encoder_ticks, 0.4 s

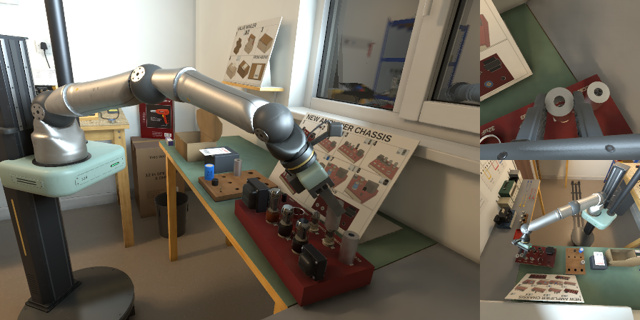R joints 1 70 -36 38 68 50 -56, 887 -106 147, 63 20 -75, 30 -95 0, 29. Torso joints 482. Base. Camera 818 -646 411, -24 91 -33, 96 28 6
2061,2841,1639,2484,2826,2616,1409,29,482,0,0,2048

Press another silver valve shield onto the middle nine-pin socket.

2064,2862,1659,2494,2835,2587,1383,0,482,0,0,2048
